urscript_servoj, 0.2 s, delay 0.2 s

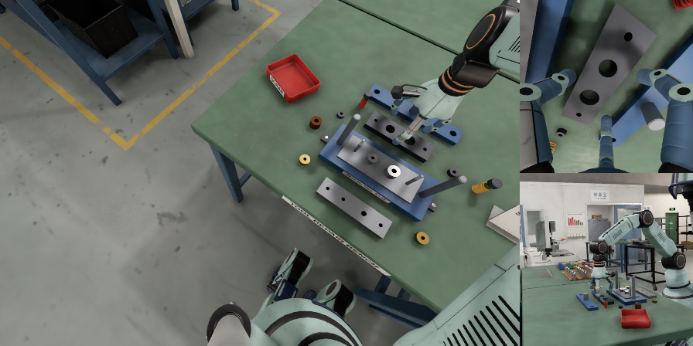R joints -15 27 83 -4 60 17, 520 143 36, 0 0 -100, 100 0 0, 87, tips 0 -52 147, 45 25 146, -45 26 147. Torso joints 160. Base. Camera 24 245 534, 28 23 -93, 62 -78 0
servoj([-0.2682, 0.4681, 1.4448, -0.0613, 1.0412, 0.2907])
rq_move(98)
set_thumb([0.000, -0.052, 0.147])
set_index([0.045, 0.025, 0.146])
set_middle([-0.045, 0.026, 0.147])
set_torso([0.160])
set_base([0.000, 0.000, 0.0000])

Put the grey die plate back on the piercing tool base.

servoj([-0.2654, 0.5021, 1.4494, -0.0563, 1.0161, 0.2872])
rq_move(142)
set_thumb([0.000, -0.049, 0.147])
set_index([0.030, 0.017, 0.146])
set_middle([-0.031, 0.018, 0.147])
set_base([0.000, 0.000, -0.0002])
